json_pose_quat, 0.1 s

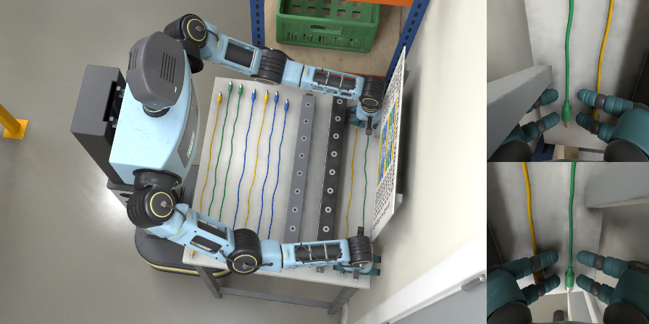R 610 -232 -2, 10 0 -100, 99 -1 10, 21, tips 19 -19 109, 19 18 109, -19 19 109, -19 -18 109. L 611 231 -1, 10 -1 -99, -99 1 -10, 22, tips 19 19 109, 19 -19 109, -19 -18 109, -19 18 109. Base. Camera 406 -585 1849, -9 32 -94, 99 14 -4
{"right": {"position": [0.610, -0.232, -0.002], "rotation": [0.035, 0.711, 0.701, 0.035], "gripper": 0.021, "thumb": [0.019, -0.019, 0.109], "index": [0.019, 0.018, 0.109], "middle": [-0.019, 0.019, 0.109], "ring": [-0.019, -0.018, 0.109]}, "left": {"position": [0.611, 0.231, -0.001], "rotation": [0.035, -0.704, 0.708, -0.038], "gripper": 0.022, "thumb": [0.019, 0.019, 0.109], "index": [0.019, -0.019, 0.109], "middle": [-0.019, -0.018, 0.109], "ring": [-0.019, 0.018, 0.109]}, "base": [0.000, 0.000, 0.000]}

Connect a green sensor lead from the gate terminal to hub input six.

{"right": {"position": [0.612, -0.232, -0.008], "rotation": [0.034, 0.711, 0.701, 0.035], "index": [0.019, 0.019, 0.109]}, "left": {"position": [0.612, 0.232, -0.008], "rotation": [0.034, -0.704, 0.708, -0.037], "index": [0.019, -0.019, 0.108], "ring": [-0.019, 0.019, 0.109]}}
